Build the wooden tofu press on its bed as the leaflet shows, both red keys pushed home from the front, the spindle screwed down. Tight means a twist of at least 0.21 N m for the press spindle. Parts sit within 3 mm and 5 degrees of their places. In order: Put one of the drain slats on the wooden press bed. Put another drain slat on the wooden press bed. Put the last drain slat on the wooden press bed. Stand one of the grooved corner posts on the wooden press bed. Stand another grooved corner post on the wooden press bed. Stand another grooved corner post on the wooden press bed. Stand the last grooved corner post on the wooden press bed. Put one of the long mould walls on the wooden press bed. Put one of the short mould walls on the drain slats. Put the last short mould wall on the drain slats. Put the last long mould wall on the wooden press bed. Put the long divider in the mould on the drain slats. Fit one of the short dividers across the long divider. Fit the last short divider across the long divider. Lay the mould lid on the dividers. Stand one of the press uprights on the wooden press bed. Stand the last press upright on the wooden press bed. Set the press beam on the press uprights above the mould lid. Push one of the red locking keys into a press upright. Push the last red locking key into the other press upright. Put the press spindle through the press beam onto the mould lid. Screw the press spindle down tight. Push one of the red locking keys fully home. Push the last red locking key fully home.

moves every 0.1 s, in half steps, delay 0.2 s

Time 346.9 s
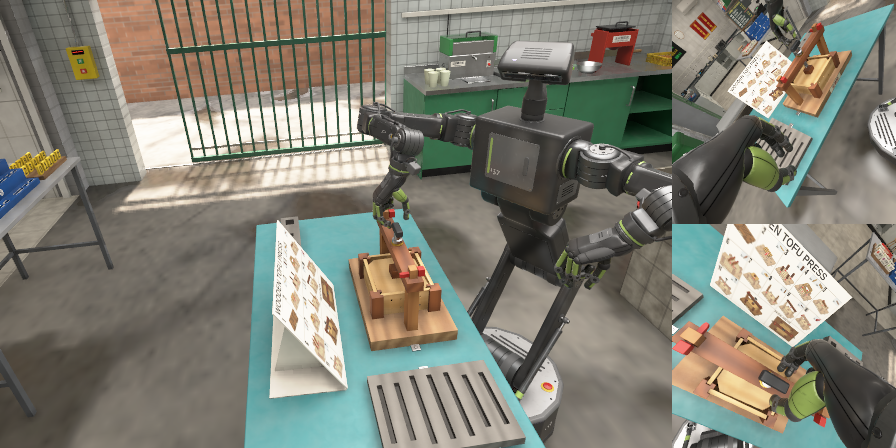C529 R533649521534594506408534483036t515521624i523572625m506572625r490541566l478539559e521600598 L618642436499600500592501462019t515470625i524436626m506436625r490459566l478461559e703616453

R508500497500386500500
R510498498499388499500
R510498501497388500500
R507498504497388500500
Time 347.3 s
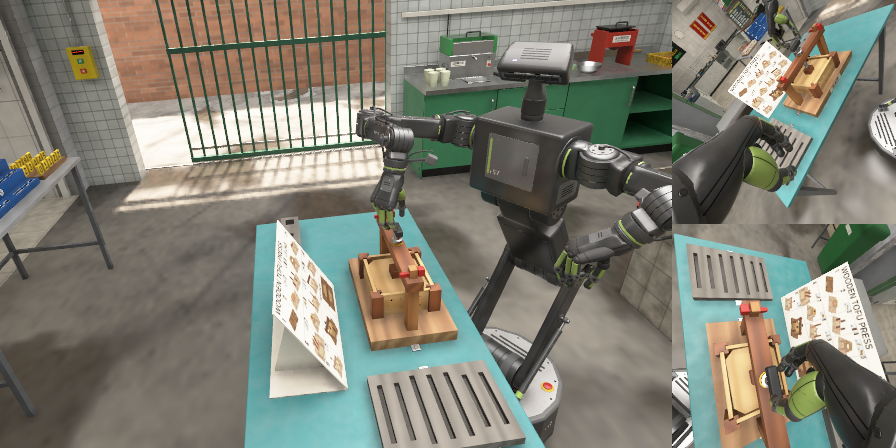C529 R533649521518594530450535421036t515521624i523572625m506572625r490541566l478539559e520605601 L617642436499600500592501462019t515470625i524436626m506436625r490459566l478461559e703617453

R509498505500388500500
R507500507500388500500
R506500508500388500500e504508471
R508498509499386499500e505496470
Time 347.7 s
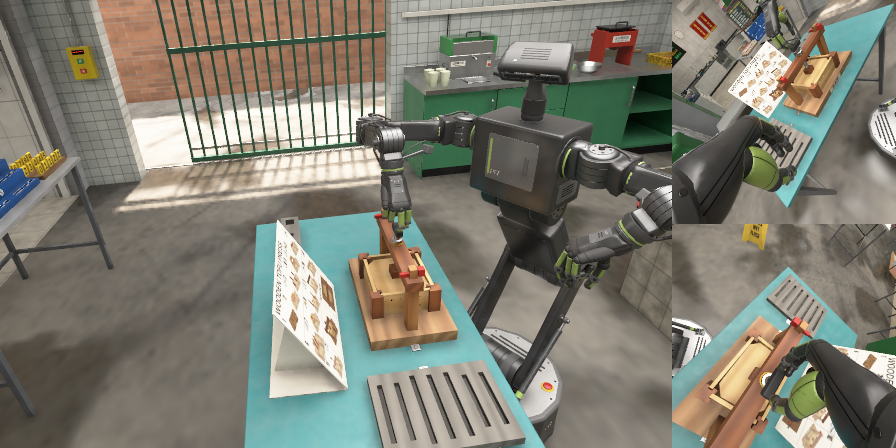C529 R534648520494594534516534407036t515521624i523572625m506572625r490541566l478539559e520610599 L617642436499600500592501462019t515470625i524436626m506436625r490459566l478461559e703617453

R506498511500388500500e507498468
R503498511500390500500e508504464
R502498510500406500500e507506471
R501498508499428499500e506502476
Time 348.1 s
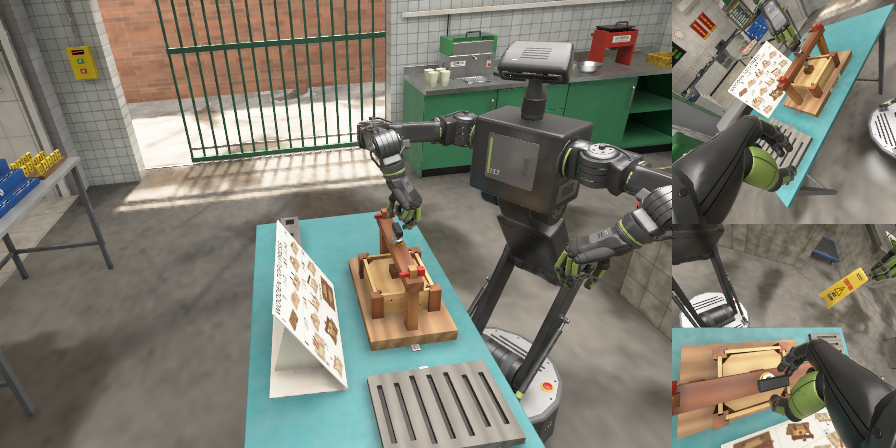C529 R534648521471594518580534450036t515521624i523572625m506572625r490541566l478539559e521611593 L617642436499600500592501462019t515470625i524436626m506436625r490459566l478461559e703616453

R500498506500458500500
hold
R500498503500498500500
hold
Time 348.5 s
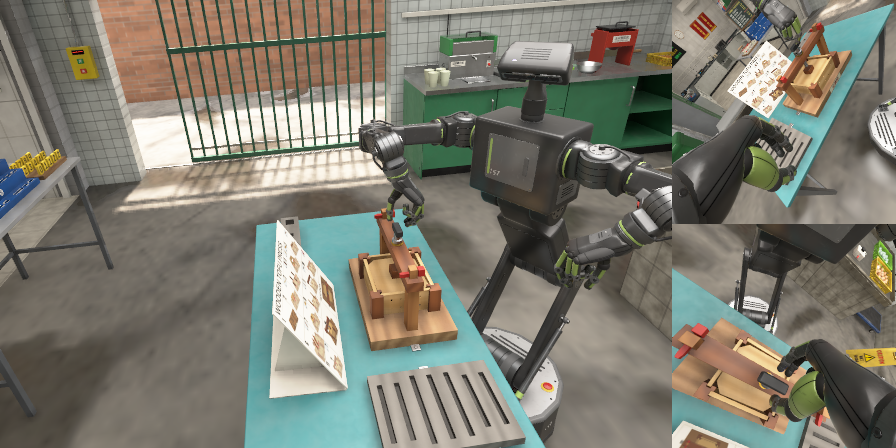C529 R534649521466594497594534508036t515521624i523572625m506572625r490541566l478539559e522612589 L617642436499600500592501462019t515470625i524436626m506436625r490459566l478461559e703617453

hold
R500514503500498500500
R502528504500494500500t500504500i500496500m500495500
R500534506
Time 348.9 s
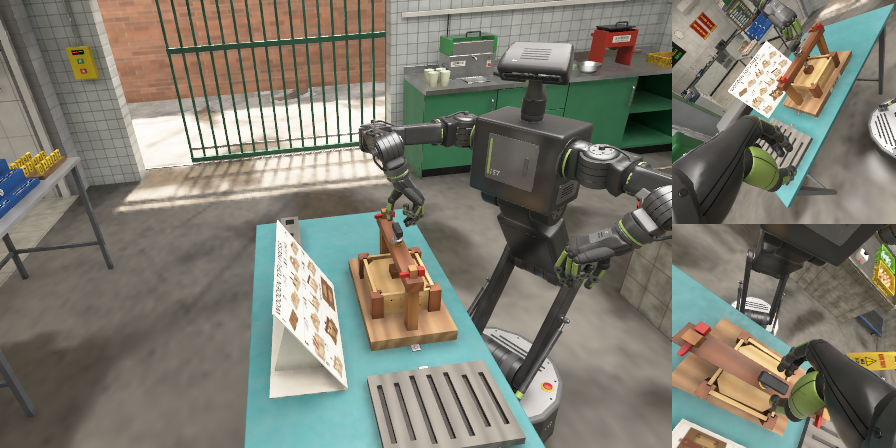C529 R534649521466594497594534509036t515521624i523572625m506572625r490541566l478539559e522612589 L617642436499600500592501462019t515470625i524436626m506436625r490459566l478461559e703617453

R499532504500504500500t500504500i500496500m500495500
R501520501500528500500t500503500i500496500m500495500
R501506499499556501500t500503500i500496500m500495500
R500498497499584501500t500503500i500496500m500495500e494494524
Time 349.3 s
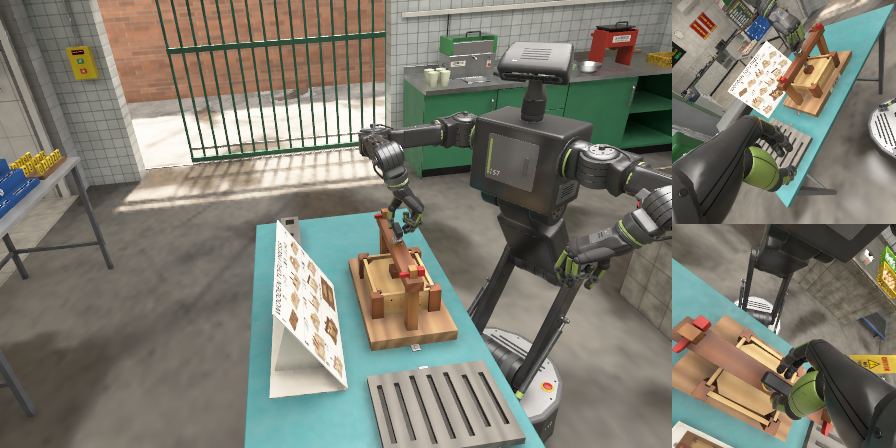C529 R534656522466594497594534510028t515525624i523568625m506567625r490541566l478539559e521616589 L617642436499600500592501462019t515470625i524436626m506436625r490459566l478461559e703617453

R498498496500604500500t500498500i500496500m501500500
R496498496500612500500i500496500
R494500498499614501500i500495500m500500499e495488530
R493498499499614501500i500495500
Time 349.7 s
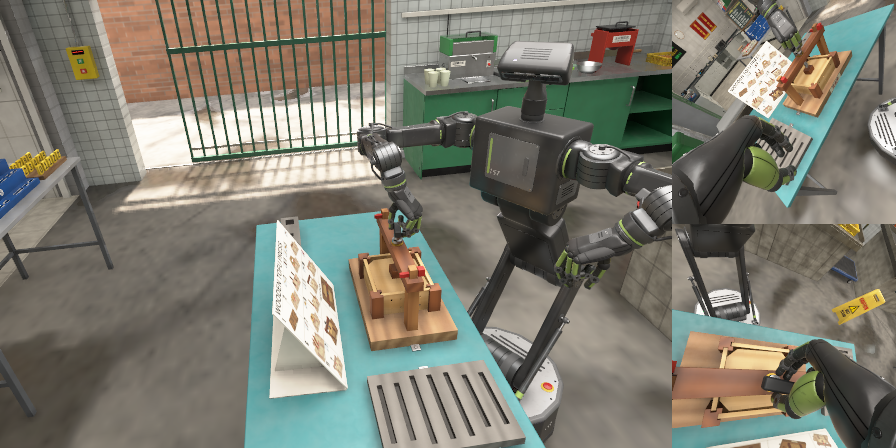C529 R534656521469594516584535458024t514525624i523563625m506565626r490541566l478539559e520615594 L617642436499600500592501462019t515470625i524436626m506436625r490459566l478461559e703616453

R492498501500614500500i500495500
R492500501500612500500i500495500
R492500503499614501500t501502500i500499500m500499500e499482513
R493500505499614501500t502509499i499498499m500496499r500500499e501478508
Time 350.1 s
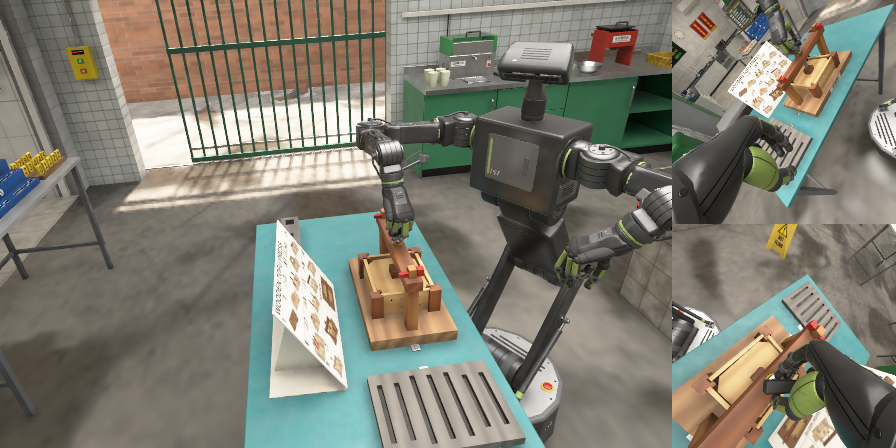C529 R534657521488594533533535412025t514523624i523558625m507567626r490541566l478539559e519613600 L617642436499600500592501462019t515470625i524436626m506436625r490459566l478461559e703617453

R493500507500614500500t503516497i499495498m499493498r500500497l501500497e501480501
R494500510500614500500t503519495i499492496m499491496e503484487
R494498510500614500500r500500497e504484480
R496500510500614500500t501515496i498492497m500491497r500500497l501500498
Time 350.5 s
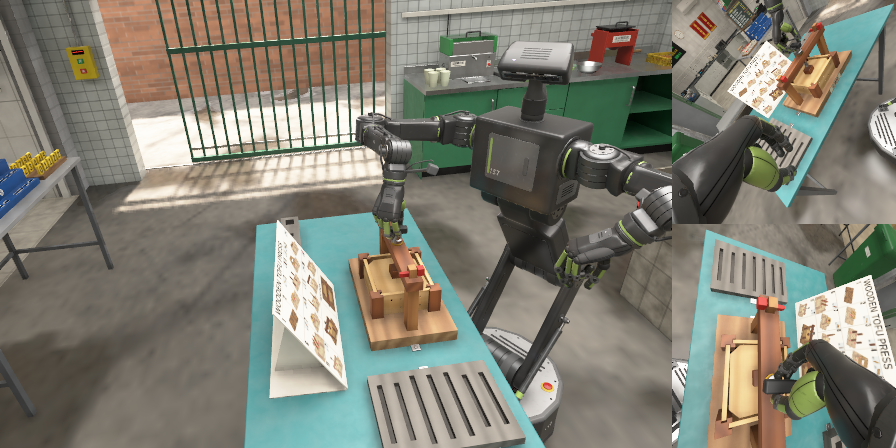C529 R533657521519594529448534422022t514525624i523557626m507566625r490541565l479539559e520609602 L617642436499600500592501462019t515470625i524436626m506436625r490459566l478461559e703617453

R499498510500612500500t501512497i498493498m500493498l501500498
R501498511501596501500r500500497l500500498
R501498508501574499500t501509498i499495498m499495498
R500498506501542499500t500503499i500498499m500498499r500500501l500500501
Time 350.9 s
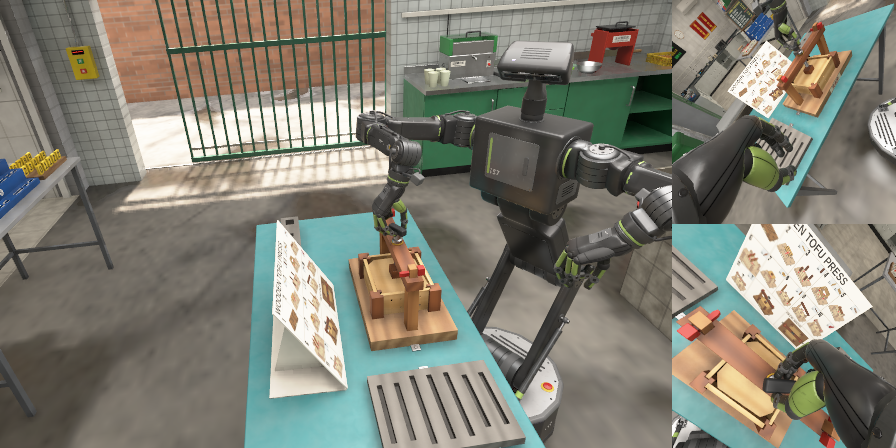C529 R533657521533594508409534477020t515526624i524557625m507565625r490540562l479539556e520607598 L617642436499600500592501462019t515470625i524436626m506436625r490459566l478461559e703616453

R502498504t500499500i500501500m500501500
R502498504500502500500t500497500i500503500m500503500
Rt500496500i500506500m500505500
Rt501495500i501515500m500507500r500500502l500500502
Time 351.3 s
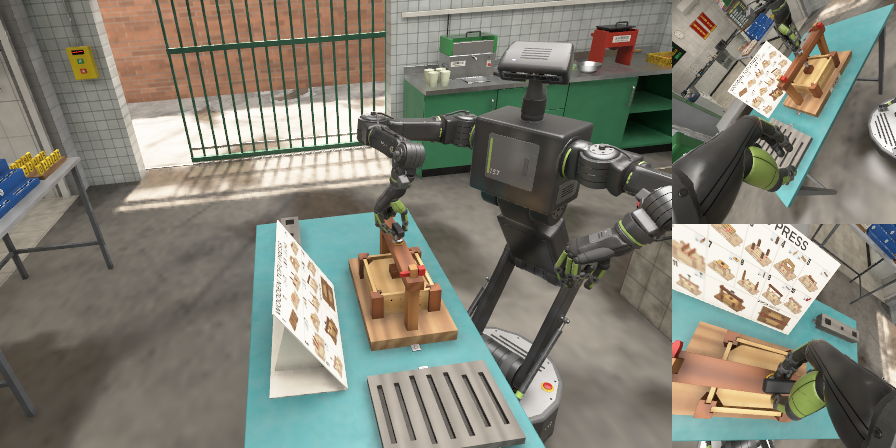C529 R533657522533594493408534519023t514524624i524557625m507566625r491540561l479539555e521607595 L617642436499600500592501462019t515470625i524436626m506436625r490459566l478461559e703616453

Rt501498500i500513500m500505500
Rt501501500i500508500
R500496503m500499500r500500502l500500502
R500482503e503486497
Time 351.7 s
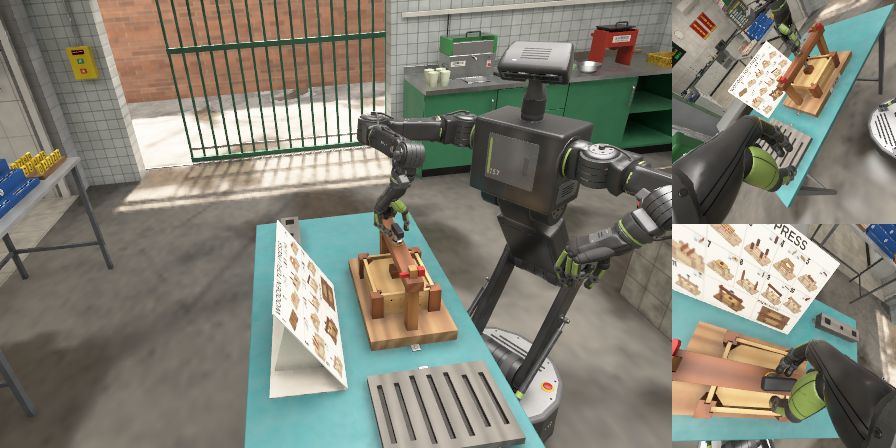C529 R533657522533594493408534520037t515520624i525570625m507573625r491540563l479539557e521607595 L617642436499600500592501462019t515470625i524436626m506436625r490459566l478461559e703616453

R500468503500496500500r499500502l500500502e503480500
R500462500500472500500e502482504
R501466499500444500500e501488508
R501478496499416499500e497496521
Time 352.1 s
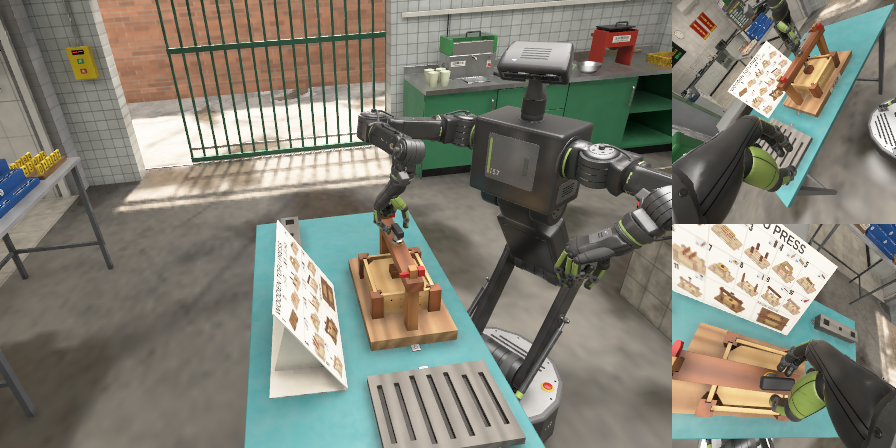C529 R533654522533594493408534519036t515522624i524572625m507572625r490540565l479539559e521604595 L617642436499600500592501462019t515470625i524436626m506436625r490459566l478461559e703616453

R502492494499396499500
R503496497500390500500
R505498497500388500500
R507500498499388499500
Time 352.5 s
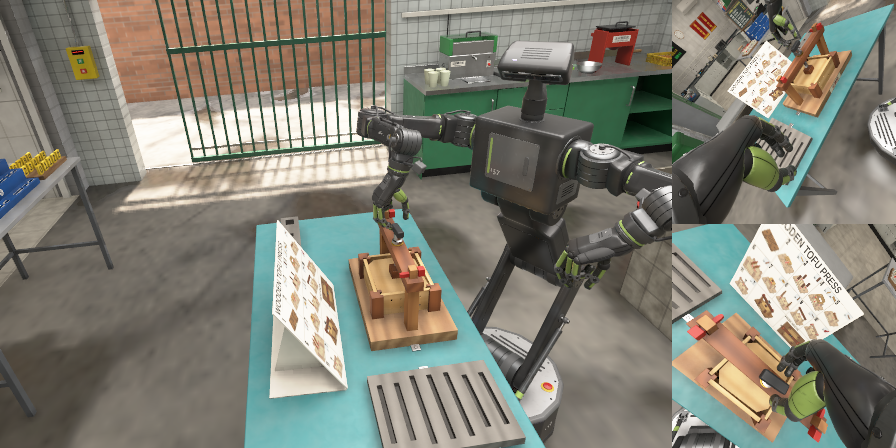C529 R533649521532594513413535465036t515522624i524572625m507572625r490540566l479539560e521604599 L617642436499600500592501462019t515470625i524436626m506436625r490459566l478461559e703616453

R508500499499388499500e498514506
R508498499497388500500
R509498502497388500500
R509500505500386500500
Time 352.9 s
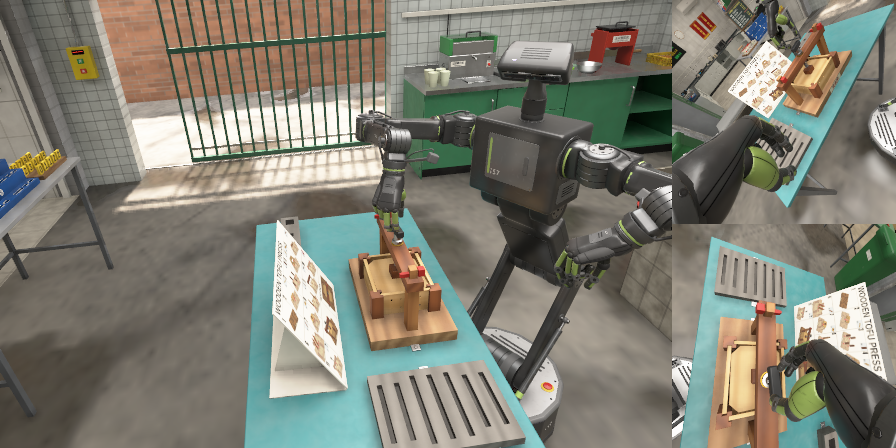C529 R533649521512594533468535412036t515522624i524572625m507572625r490540566l479539560e520607601 L617642436499600500592501462019t515470625i524436626m506436625r490459566l478461559e703616453

R507498507500386500500
R507498507499386499500
R508498509499388499500e505506470
R506498511500388500500
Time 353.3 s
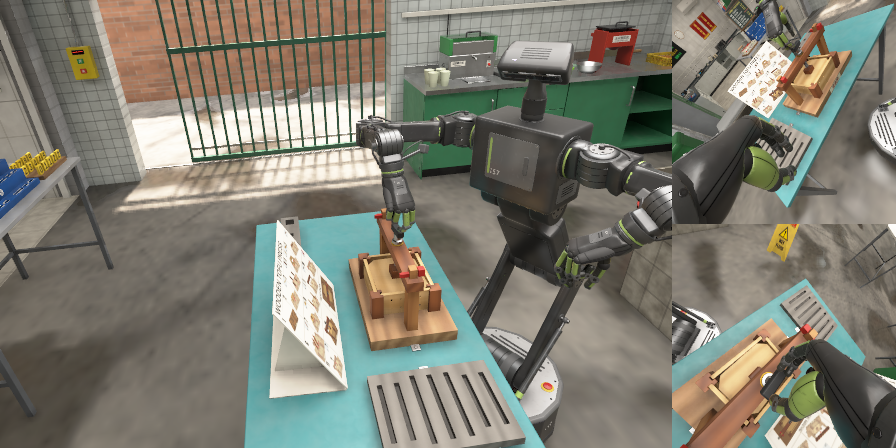C529 R534649521484594531544535417036t515522624i524572625m507572625r490540566l479539560e520612597 L617642436499600500592501462019t515470625i524436626m506436625r490459566l478461559e703616453

R503498511499390501500
R502498510500406500500
R501498508500428500500
R500500506500458500500
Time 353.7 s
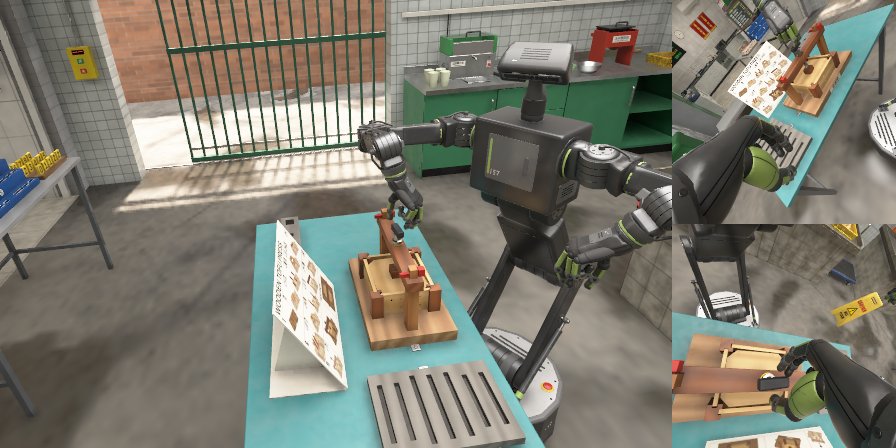C529 R535649521467594508591534476036t515522624i524572625m507572625r490540566l479539560e521613591 L617642436499600500592501462019t515470625i524436626m506436625r490459566l478461559e703617453

hold
hold
R500496503500500500500
hold
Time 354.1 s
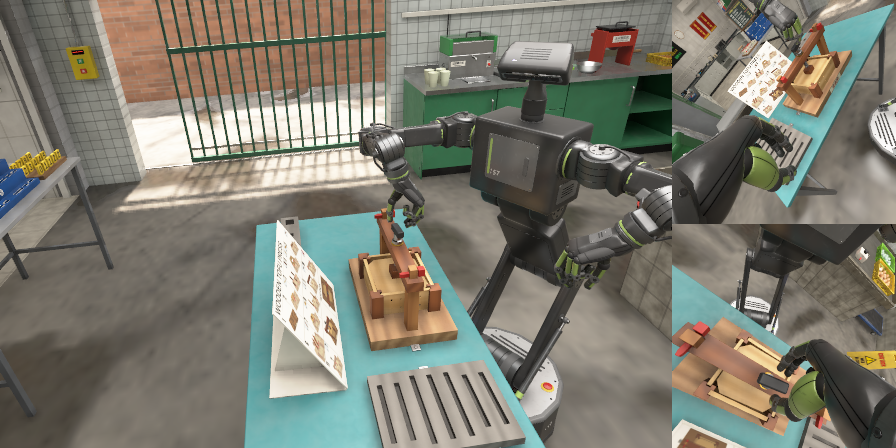C529 R535649521466594497594534509036t515522624i524572625m507572625r490540566l479539560e522614589 L617642436499600500592501462019t515470625i524436626m506436625r490459566l478461559e703617453

R500500503500496500500
R500514506500476500500e500490503
R499526507500460500500t500504500i500495500m499495500e501486499
R499532507500468500500e500498503
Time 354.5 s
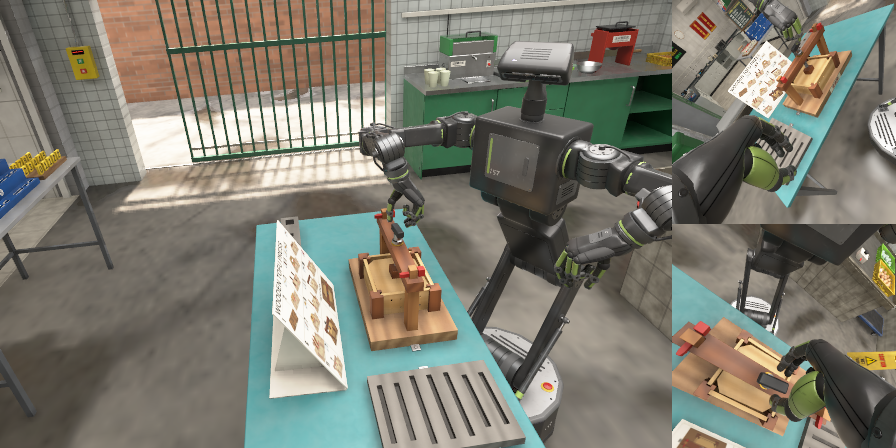C529 R535649521466594497594534510036t515522624i524572625m507572625r490540566l479539560e522614588 L617642436499600500592501462019t515470625i524436626m506436625r490459566l478461559e703617453

R500532506500492500500t500504500m500495500
R501516501500526500500t500503500i499495500m500495500
R501506499500554500500t500503500m500495500
R500500497499578501500t500503500i500495500m500495500
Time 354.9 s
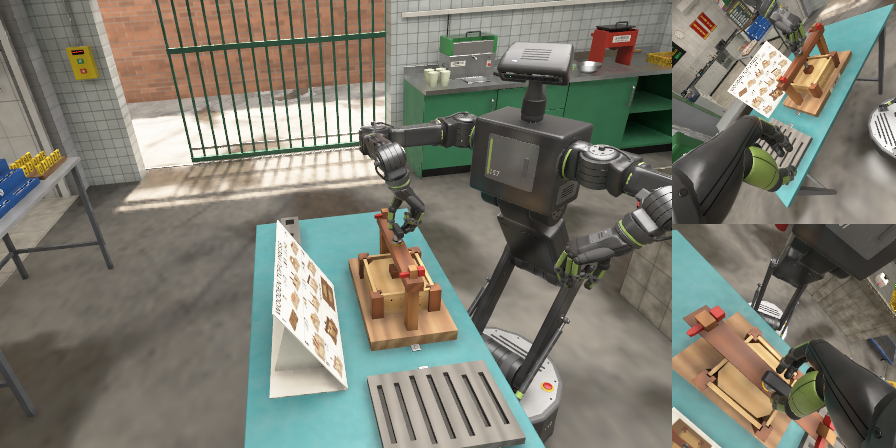C529 R534655522467594490590534528028t515525624i524568625m506568625r490540566l479539560e522614589 L617642436499600500592501462019t515470625i524436626m506436625r490459566l478461559e703617453

R500500497499596501500t500498500i500495500m500498500
R498500496500606500500i500495500m500500499e493492532
R496500496500608500500t501499500i500495500
R493498496499608501500i500495500
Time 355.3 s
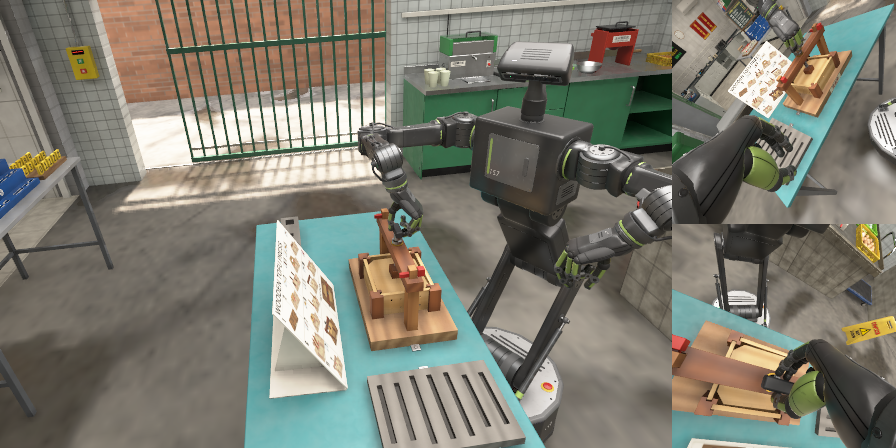C529 R534657521466594505593535486023t514526624i524563625m506564626r490540566l479539560e521615592 L617642436499600500592501462019t515470625i524436626m506436625r490459566l478461559e703617453

R494500498499606501500i500495500m500500501
R493498499499608501500i500495500m500501501e497482527
R493498502499608501500t502507499i499498499m500498499
R492500503500608500500t502514497i499496498m499494497r500500498l500500498
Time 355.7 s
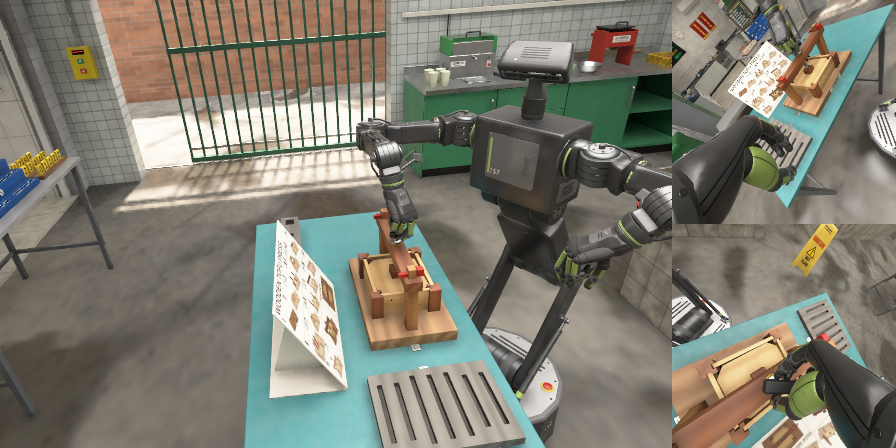C529 R534657521480594528555535424024t514523625i524557626m506565625r490540566l479539560e520613598 L617642436499600500592501462019t515470625i524436626m506436625r490459566l478461559e703616453

R492500506499608499500t503520495i498494496m499491496r500500497l501500497
R492498506499608501500i498492496e502478504
R493498507500606503500i498491497m500491497r500500497l501501497e504476493
R495498509500606500500r500500497e503484487
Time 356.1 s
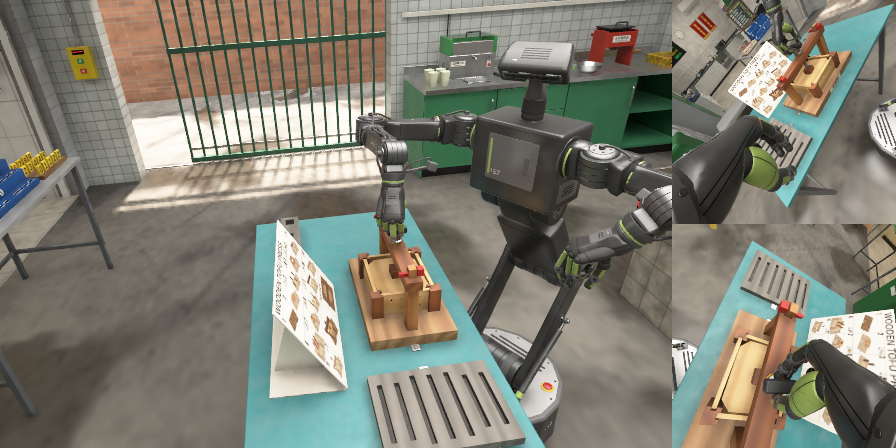C529 R533657520510594533475535410021t514525624i524557625m506565625r490540564l478539558e519609602 L617642436499600500592501462019t515470625i524436626m506436625r490459566l478461559e703616453

R496498510500608500500i498490497l501500498e504486480
R496500510500608500500m499491497r500501497l500500498e505488473
R498500511500606500500e507490468
R501498511501608499500t502517496r500501497l500500498e507492468
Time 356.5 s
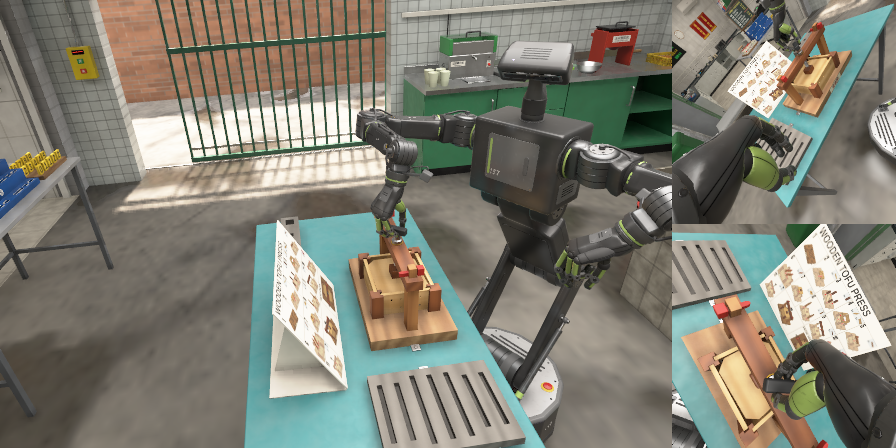C529 R533657521530594516417534455020t514526624i524557626m507565625r490540561l479540555e520605600 L617642436499600500592501462019t515470625i524436626m506436625r490459566l478461559e703616453

R503498511501604499500e507496468
R503500511500590500500i499492497r500501498l500501498e507494471
R502500510500570500500t508518496i499494498e509480478
R502500507501540499500t511519496i499496498r500501499e508478485
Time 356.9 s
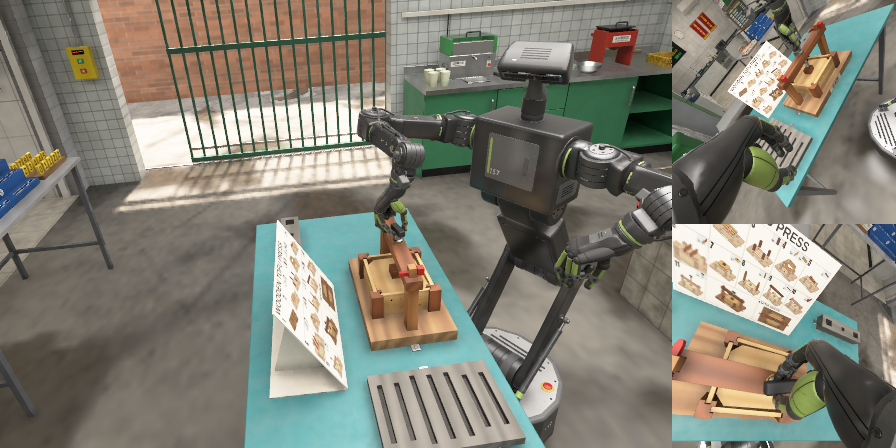C529 R532657522533594490410534527020t510525624i523555625m507566625r490541558l479540553e521603595 L617642436499600500592501462019t515470625i524436626m506436625r490459566l478461559e703616453

R502500504501510499500t509515497i499498499m499492498
R500500503500476497500t503505499i500499499m500497499
R500498500500450497500t500499500i500501500m500501500
R499496499501438499500t499497500i500503500m500504500r500499500
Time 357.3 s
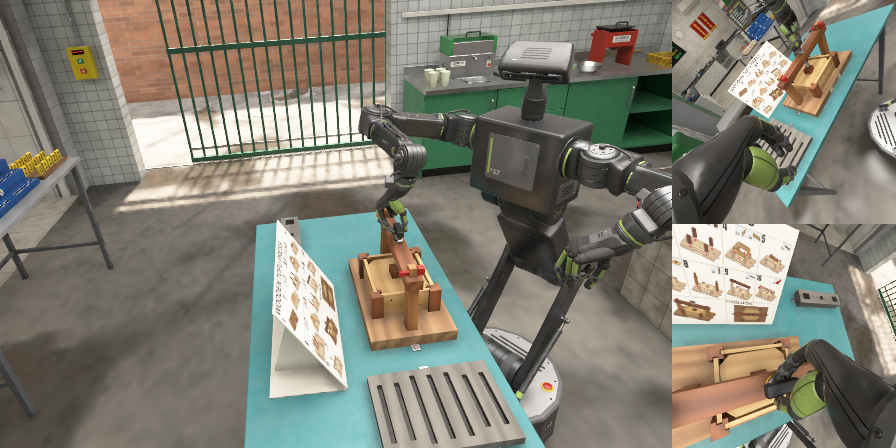C529 R532657522527594481422533553020t508525624i523553624m507566625r490542557l478541552e522600592 L617642436499600500592501462019t515470625i524436626m506436625r490459566l478461559e703616453

R500492497500436500500t498495499i500504500m500506500
R500480497499450499500t503493500i500517500m500506500r500499504l500499504
R500468500499466499500t505498500i500516500m499502500r500499504l500499503e502484510
R500458500499476499500t506502500i500511500r499501505l501499506
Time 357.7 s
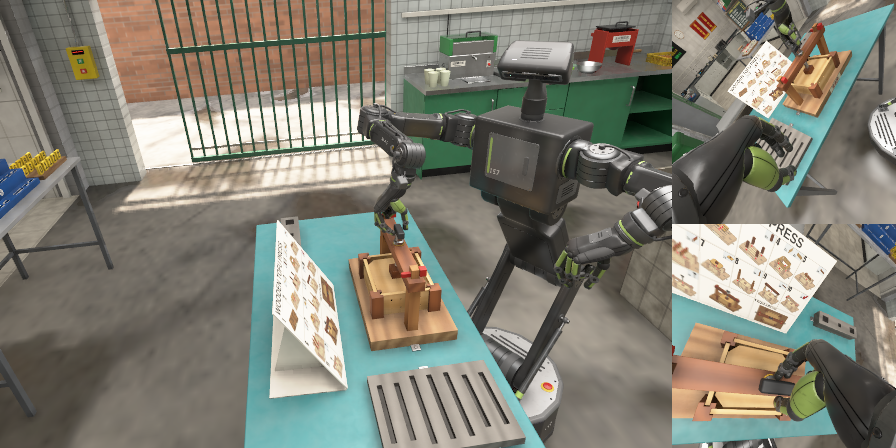C529 R533657522533594495408534518027t508522624i523557625m507570625r490541557l478541552e522601595 L617642436499600500592501462019t515470625i524436626m506436625r490459566l478461559e703616453

R500456500499480501500t504503500r500500505
R500470503l501499504
Rr500499503l500500502
Rt501501500
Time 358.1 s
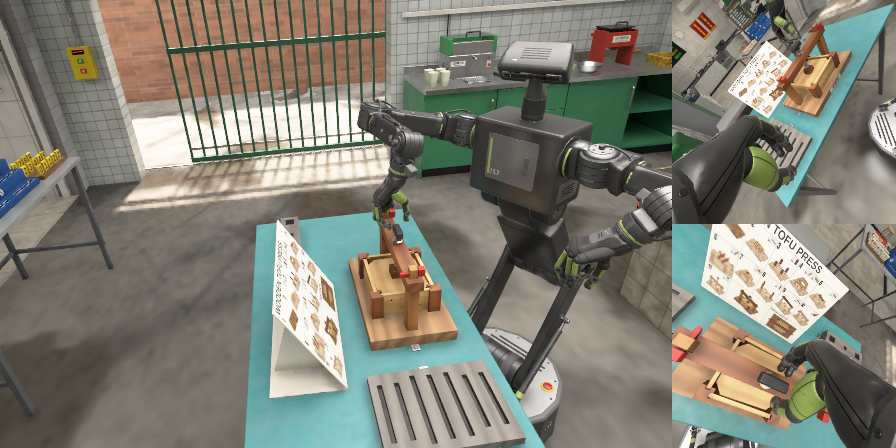C529 R532649521534594501406534497036t514520624i523572625m506572625r490541562l479539557e522597597 L617642436499600500592501462019t515470625i524436626m506436625r490459566l478461559e703616453

R500498503r500500501
Rr500500501
Lt500502500i499497500m500501499
Lt500511502i499486502m499510492
Lt500526502i497472502m499520474
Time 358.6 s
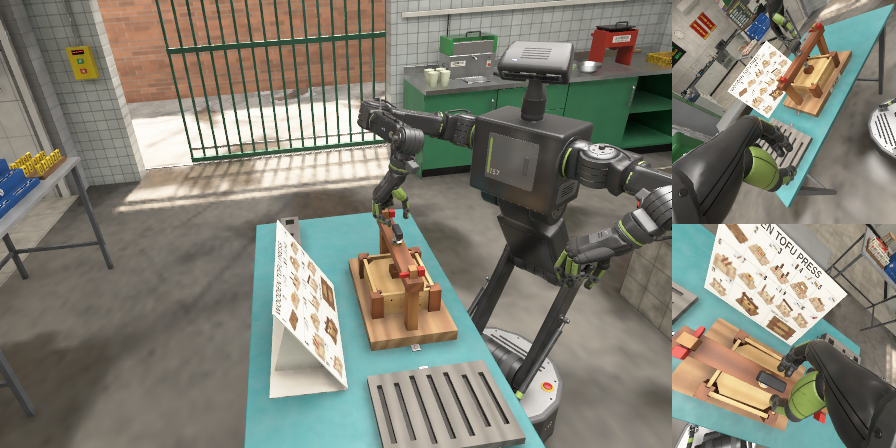C529 R532648521534594502406534496035t515521624i523572625m506572625r490540565l478539559e522596597 L617642436499600500592501462019t515470625i524436626m506436625r490459566l478461559e703616453

Lt501534500i494466499m500519458
Lt501531497i494472496m501510463
Lt500519496i494485496m501501476
hold
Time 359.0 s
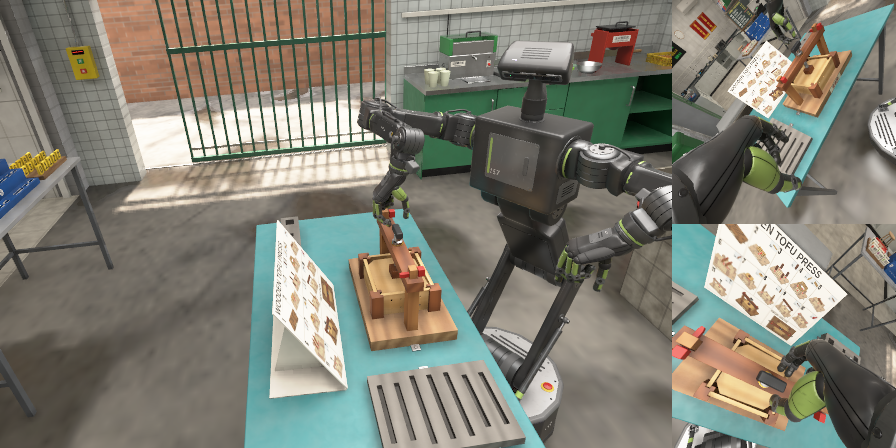C529 R532648521534594501406534496035t515522624i523572625m506572625r490540566l478539559e522596597 L617642436499600500592501462039t515487627i522416628m505452608r490459566l478461559e703616453

Lm500499496
Lt500499500i500501500
R498484506500498500500 L495486512500502500500t500488501i500511501
R494462510 L485470526499506501500t500485501i500513501
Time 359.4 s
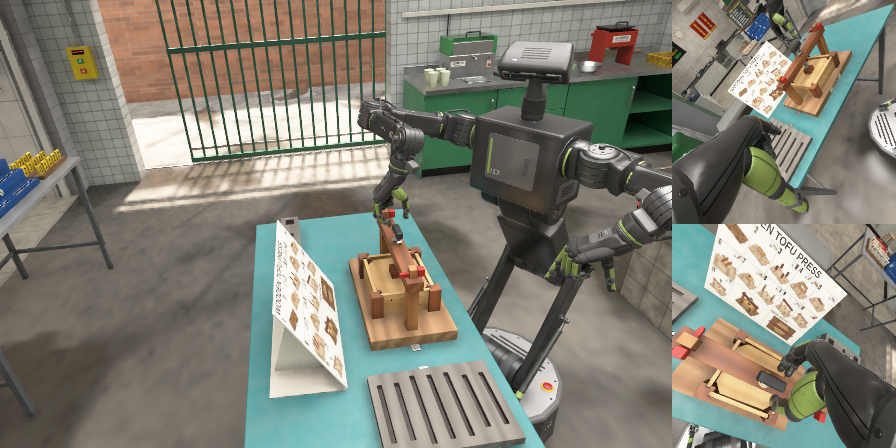C529 R532648521534594501406534496035t515522624i523572625m506572625r490540566l478539559e522596597 L617642436499600500592501462072t515512623i515395624m506457575r490459566l478461559e703616453

R480440525499494507500 L467472556496512502500t500485501i500515501
R463426545498490514500 L446490588495520503500t500487500i500514500
R448422558498486517500 L431504608493524505500t500486500i500513500
R443420564497484519500e507472568 L429510613493526505500t500487500i500512500
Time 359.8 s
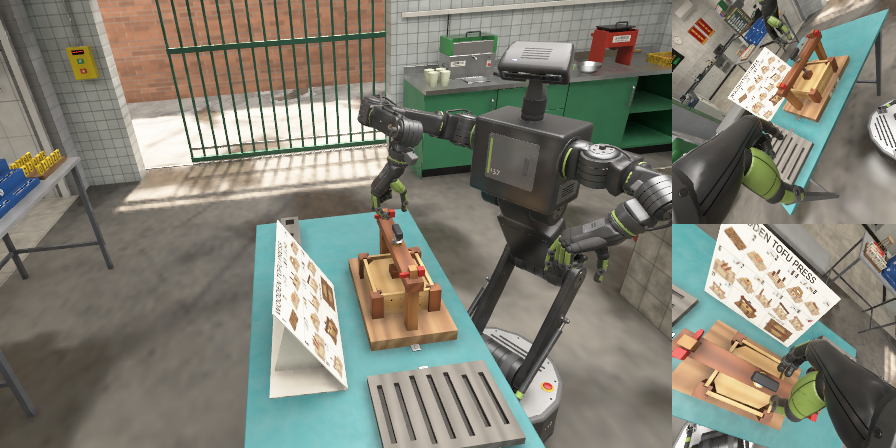C529 R530641523532595502405532494035t515522624i523572625m506572625r490540566l478539559e523594600 L614638441498600499590501457051t515498624i515408625m506456575r490459566l478461559e700616452

R444420563497484519500e510474567 L430510612493526505500t500489500i500512500
R446420561497486519500 L432510610492526506500t500491500i500510500e423502475
R447422560497486519500 L431510608493524507500t500493500i500505500
R451426558497486519500 L432510610495524506500t500498500i500503500
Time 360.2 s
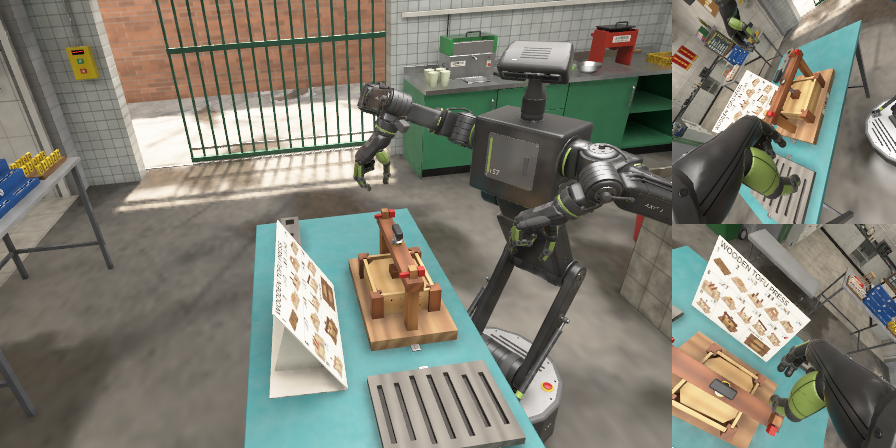C529 R518624536518598503403519483035t515522624i523572625m506572625r490540566l478539559e524588615 L599640464495600494581500441027t515483624i515425625m506456575r490459566l478461559e688618447

R456434552495488517500 L430510612495526506500t500501500i499500500
R464448543497490513500 L430510612495526509500t500496499i500506499m500500499r500500499
R475464531498492509500 L432510610495526509500t500499500i500501500r500501500e380500509
R487476518498496506500 L433510609496526507500t501492499i501507499m500500499r500500499l500500499e381498517
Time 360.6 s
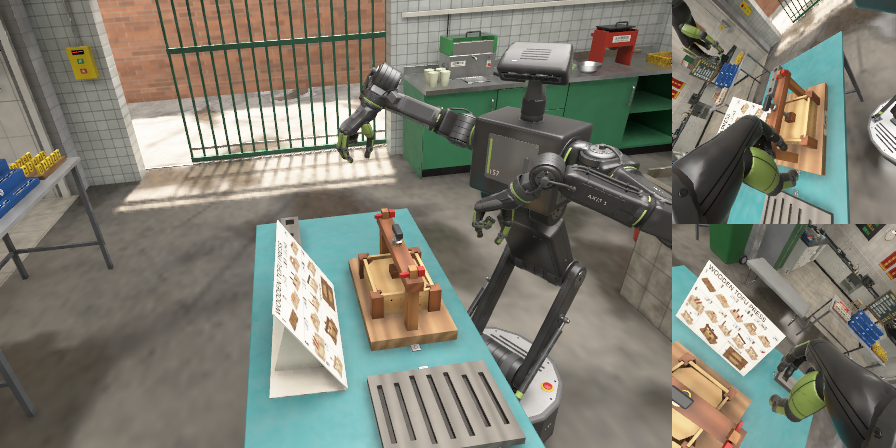C529 R508610547506600502404507474035t515522624i523572625m506572625r490540566l478539559e527587626 L585642484490599490570500429019t515477624i516430625m506456575r490459566l478461559e667619443

R495486509 L431510608496526507500t500500501i500498500m500500501r500501500l501500500e378498529
L433512606495526509500t500501500m500500501
L433510606496524510500
L433510606498524509500
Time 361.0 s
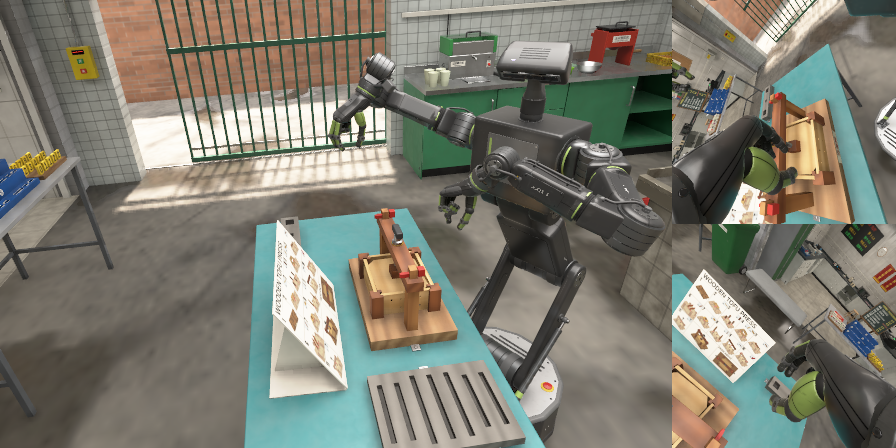C529 R502603553500600500405500469035t515522624i523572625m506572625r490540566l478539559e528587631 L568645511483598489553500415012t515473624i516434625m506457574r490460566l479461559e640619447

L433510609498526509500r500499500
L431510608496526510500e404500575
L434512602496524510500e415500577
L436510599499524510500e423504584
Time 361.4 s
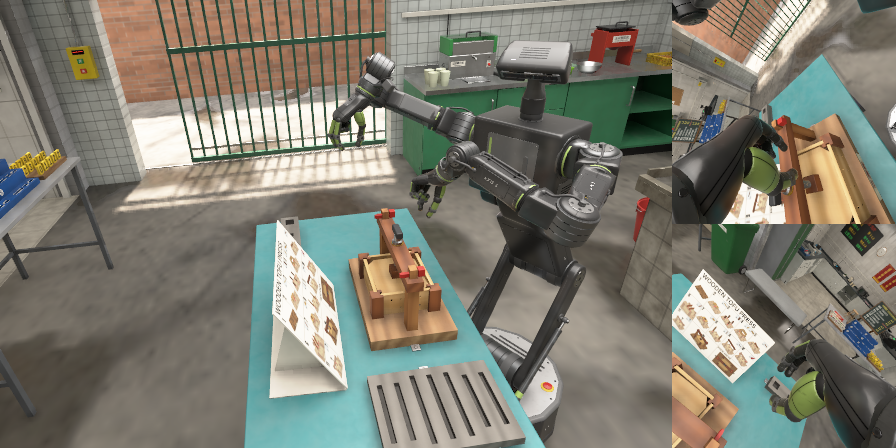C529 R502603553500600500405500469035t515522624i523572625m506572625r490540566l478539559e528586631 L554648531476597490538500408017t515476624i516431625m506457575r490460566l479461559e616620460

L444516587499522507500e439510574
Re501498499 L456516568499516507500e456502562
L473526540500510506500e477500535
L487520515e492494512
